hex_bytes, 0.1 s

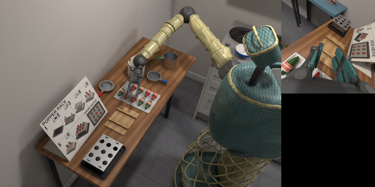R 29 1334 1190, -18 61 -77, -98 -10 15, 38. Base. Camera 1464, 5 74 67, 100 -6 0

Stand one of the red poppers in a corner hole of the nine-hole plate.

7557C5725798840890A88800800800
